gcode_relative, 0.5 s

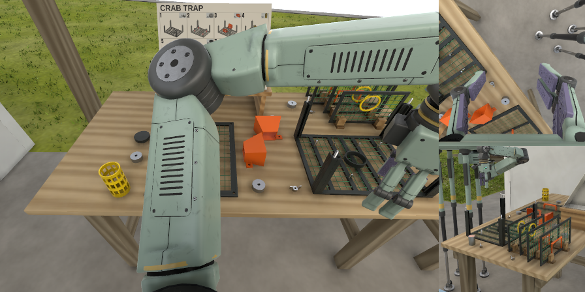R 313 -394 232, 0 -1 -100, -51 86 -1, 83. Base. Head -24 44. Camera 231 -33 549, 66 -29 -69, -41 -91 0

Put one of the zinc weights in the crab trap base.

G91 G1 X84.2 Y34.5 Z-55.5 A0.0 B0.1 C33.0 S65.6
